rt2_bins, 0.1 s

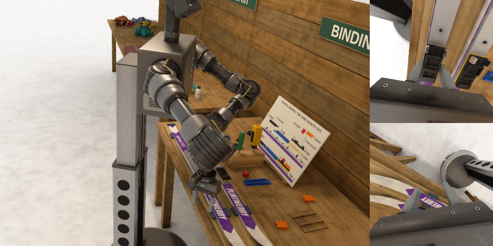R 282 -341 952, 0 0 -100, -95 31 0, 58. L 249 -33 888, 0 0 -100, 89 45 0, 41. Base. Camera 344 -1449 1836, -13 89 -44, 98 18 8

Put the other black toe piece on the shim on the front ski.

0 128 128 128 128 128 128 121 128 128 128 128 128 128 121 128 128 128
